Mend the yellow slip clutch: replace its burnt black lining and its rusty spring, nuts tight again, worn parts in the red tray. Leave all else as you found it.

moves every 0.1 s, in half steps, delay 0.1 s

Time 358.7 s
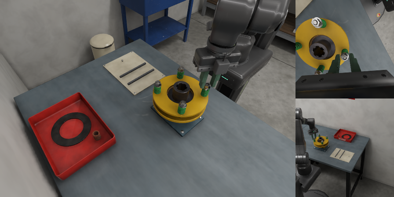C550 R549606349500600500597500525025e591488406

R502500501500384500500
R499498502500384500500
R499498502500384500500
R501498503500382500500
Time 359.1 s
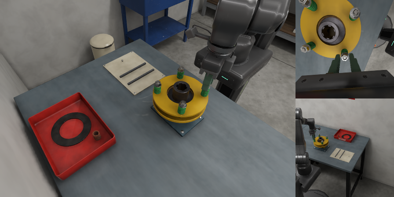C550 R549606349500600500544500590025e591488406

R501500503501382498500
R500500500501384498500
R500500500500384500500
R501500503500384500500
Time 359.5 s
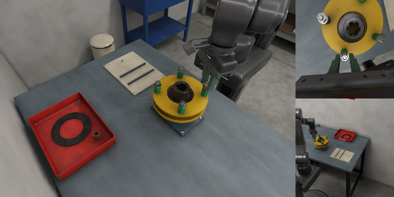C550 R549606349500600500450500587025e591488406

R501498503500384500500
R499498502500382500500
R500500500500382500500
R500500500500384500500
